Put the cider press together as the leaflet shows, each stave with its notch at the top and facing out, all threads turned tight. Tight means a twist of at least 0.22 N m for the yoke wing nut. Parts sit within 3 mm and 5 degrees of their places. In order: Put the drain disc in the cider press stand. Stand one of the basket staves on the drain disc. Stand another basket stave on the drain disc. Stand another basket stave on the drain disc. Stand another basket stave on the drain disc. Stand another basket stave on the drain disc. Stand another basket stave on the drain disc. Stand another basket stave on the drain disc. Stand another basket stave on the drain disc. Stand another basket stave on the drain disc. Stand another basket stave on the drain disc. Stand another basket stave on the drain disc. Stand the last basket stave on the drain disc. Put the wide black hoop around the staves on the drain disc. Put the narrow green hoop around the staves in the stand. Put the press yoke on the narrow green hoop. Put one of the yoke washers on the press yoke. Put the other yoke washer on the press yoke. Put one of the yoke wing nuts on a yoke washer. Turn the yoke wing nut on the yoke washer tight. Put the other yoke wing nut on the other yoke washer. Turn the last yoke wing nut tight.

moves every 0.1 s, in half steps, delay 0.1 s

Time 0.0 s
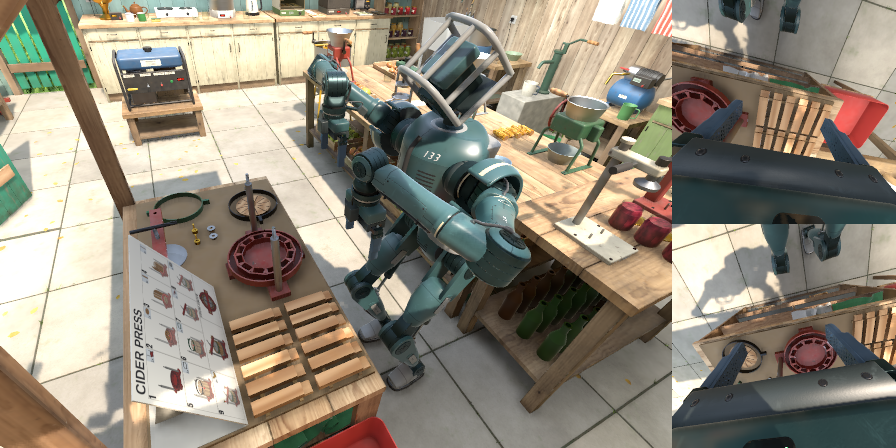C540 R508631491500600499541500409110e498589564 L525646410499600501542501409110e580607359

hold
B504498500
B515492500
B530484501
B542477502
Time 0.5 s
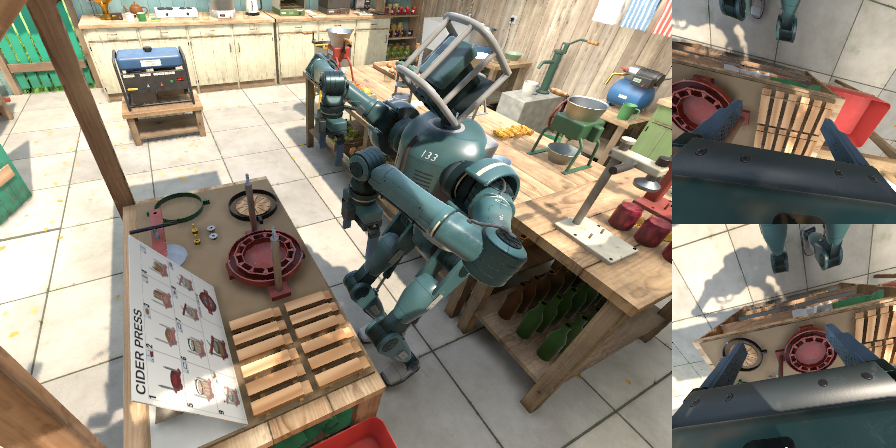C540 R499631491499600499542500409110e491589564 L516646410499600501542501409110e573607360

B547474502
B546474501
B539478501
B528485501
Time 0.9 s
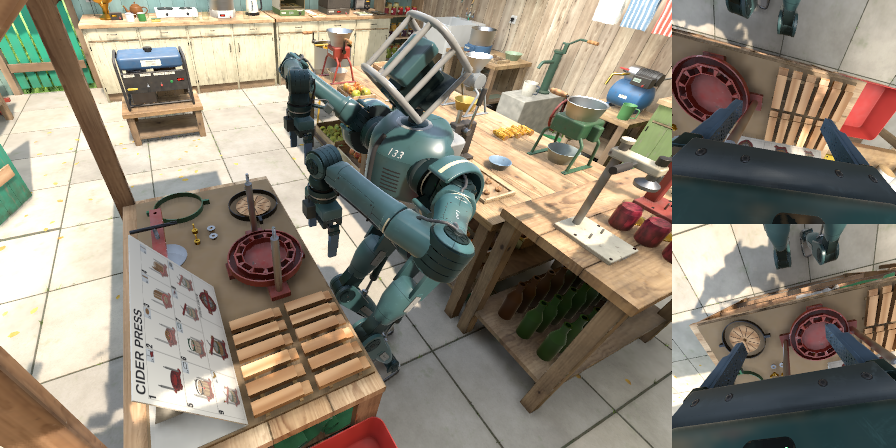C540 R476631493500600499542499409110e468589565 L494646412500600501542501409110e551607361

B513493500
hold
hold
hold
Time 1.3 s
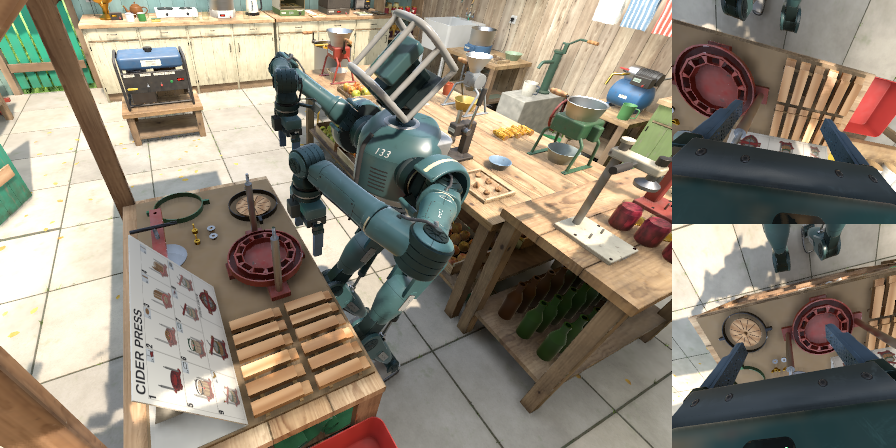C540 R475631493500600499542499409110e465590566 L493646412499600501542501409110e548607361

hold
hold
hold
R493514507500500498460
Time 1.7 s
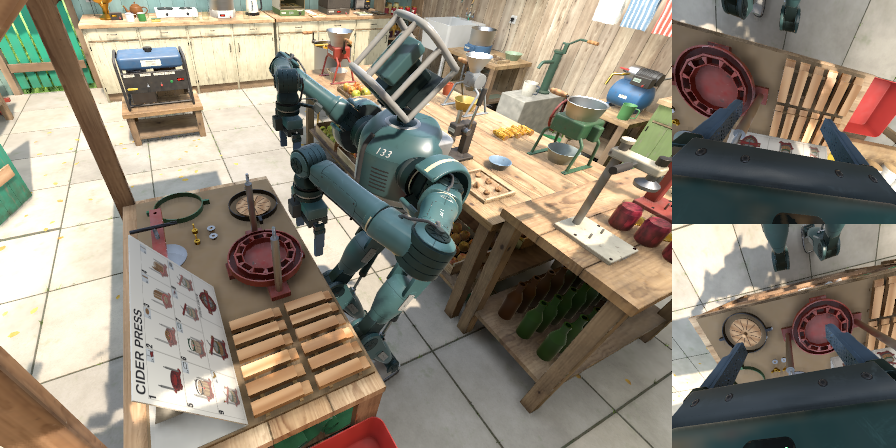C540 R475631493500600499542499409110e465589566 L493646412499600501542501409110e548607361

R479532515500500498460
R463556529499500496460
R449576539499500494460
R440590545501500496460
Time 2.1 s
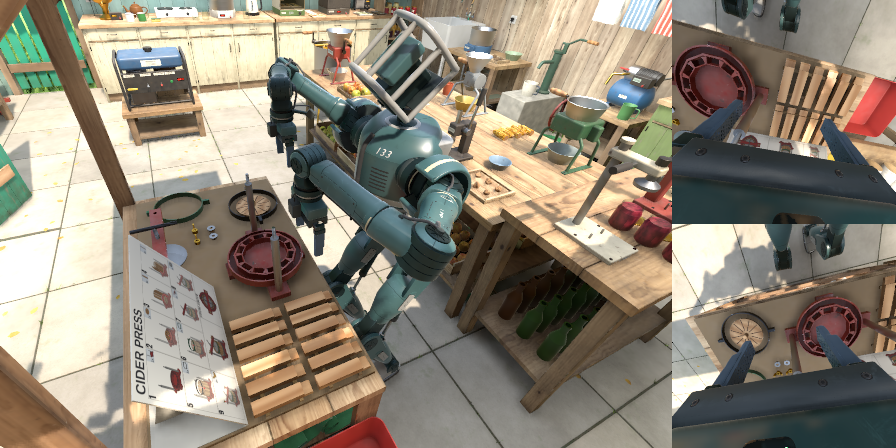C540 R466644499504600499542498409073e464598572 L493646412499600501542501409110e548607361

R436594549500500498460e513552549
R435594553500500498465
R435592553
R435592553
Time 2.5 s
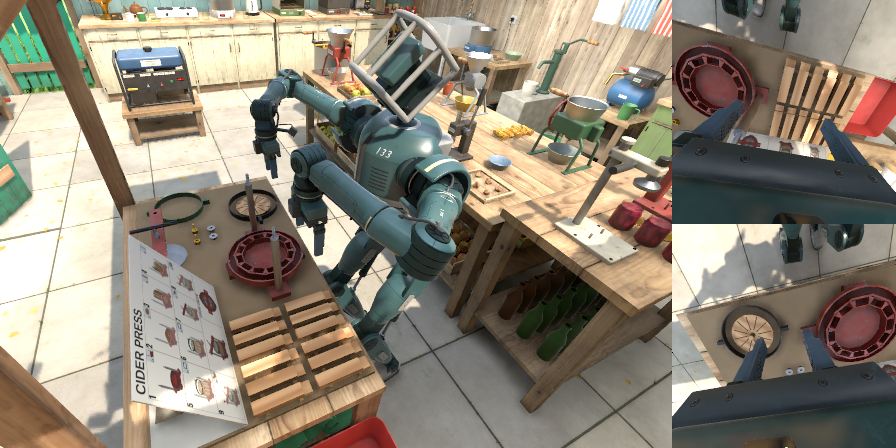C540 R452665510505600499542497409037e467610582 L493646412499600501542501409110e548607361

R435590553500500502500
R437590551499500504500
R442586548
R449578543501498506500
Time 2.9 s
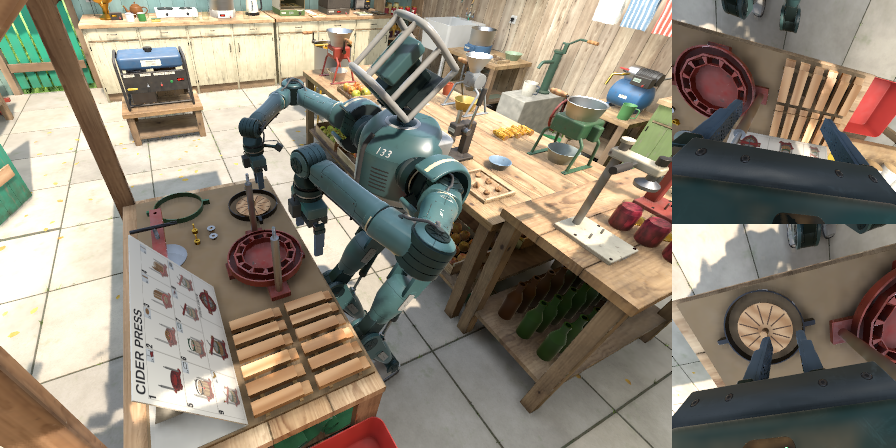C540 R439684521504600499542497409034e470618587 L493646412499600501542501409110e548607361

R456572538
R467560527499500506500e503508505
R479544517
R489526508
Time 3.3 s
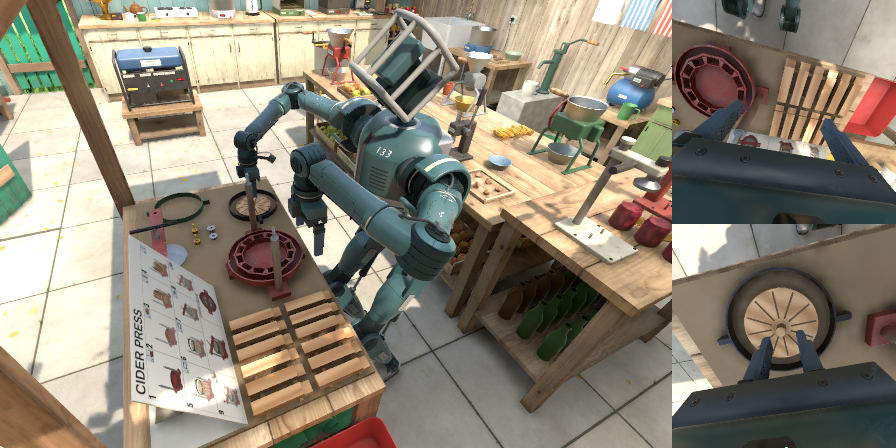C540 R433694526500600499542499409034e470621588 L493646412499600501542501409110e548606361

hold
R498502500
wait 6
R502498498
hold
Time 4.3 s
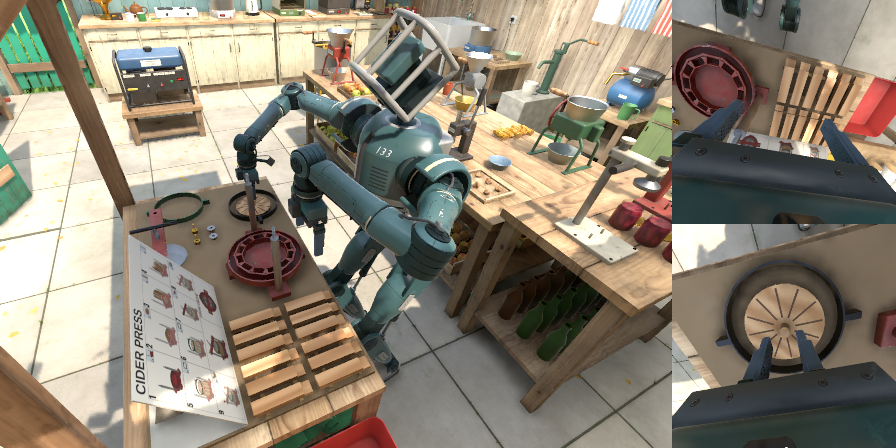C540 R432696526500600499542499409034e470621588 L493646412500600501542501409110e548606361

hold
hold
R500508500
R502518500
R502530498
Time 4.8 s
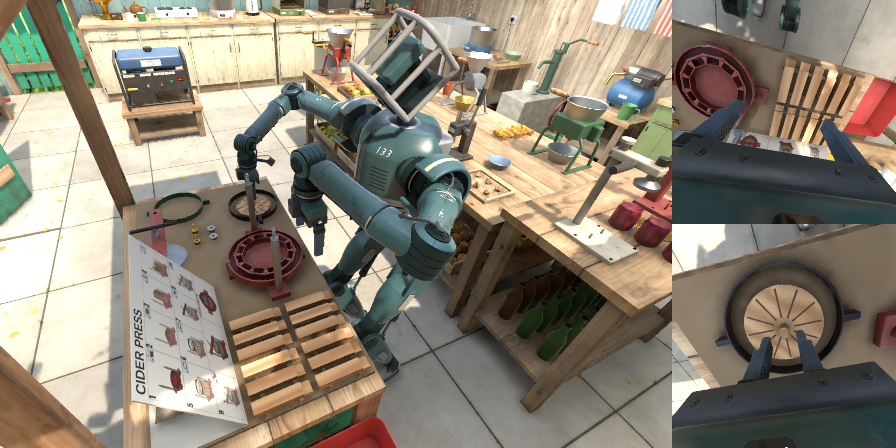C540 R432697526500600499542499409034e470622588 L493646412499600501542501409110e548606361

R502540498500500502500
R500538498
R500528500
R500514500
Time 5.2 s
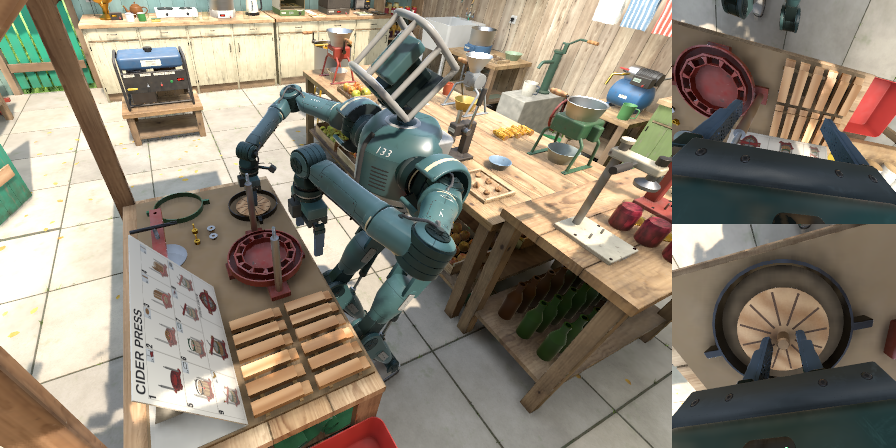C540 R432704525499600499542499409034e469624586 L493646412500600501542501409110e548606361

R500506500
hold
hold
R500500500500500500466
hold
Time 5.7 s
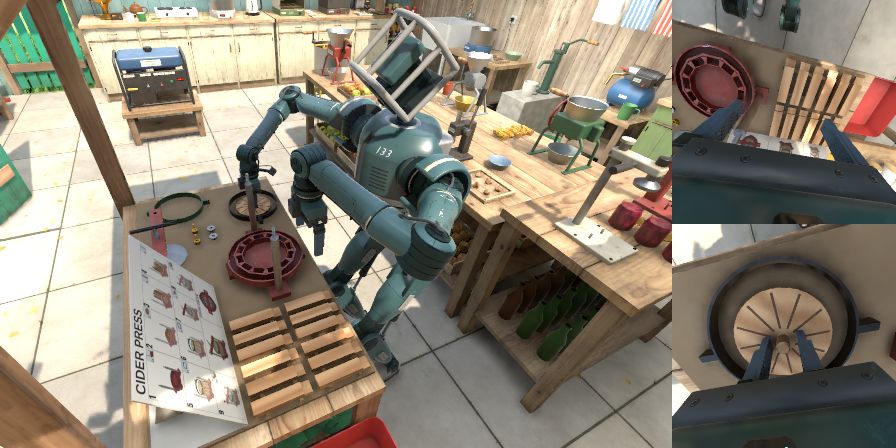C540 R432706526499600499542499409034e468624586 L493646412500600501542501409110e548606361

hold
hold
hold
hold
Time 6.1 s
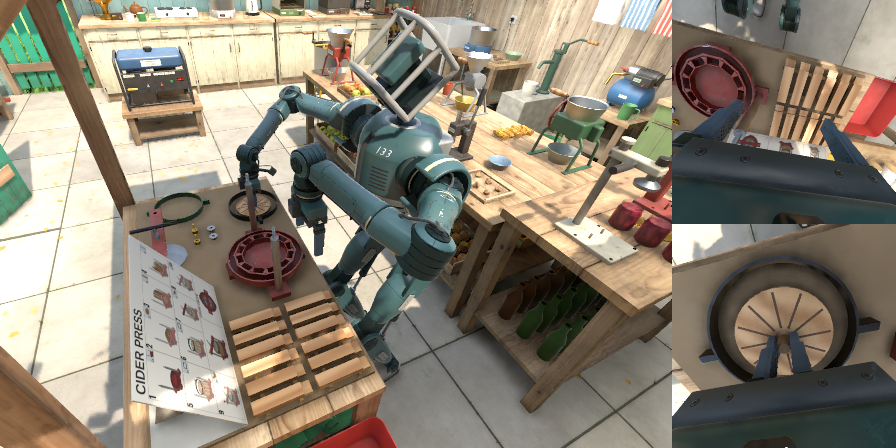C540 R432706526499600499542499409017e468624586 L493646412500600501542501409110e548606361

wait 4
R500492500 L500518500502500502460
R502480498 L500540498501500504460
R505460497 L497572495503500507460
R511444494500500498500 L491598493503502509460
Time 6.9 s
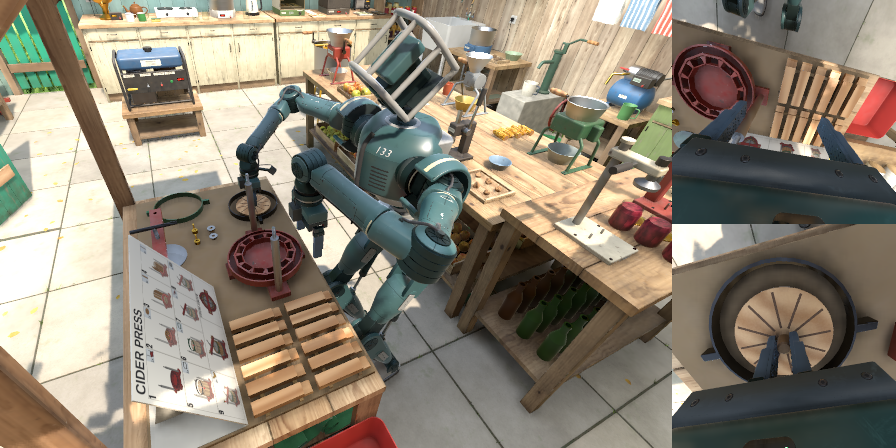C540 R433701525499600498542499409017e469623587 L493655411497600502542503409086e549611360

R533438483 L487614490503502507460
R555440470502500498500 L484616487502502502460
R572450457503500496500 L484612487500500498468
R582462444503500496500e481480477 L485604490499500496500e485536504
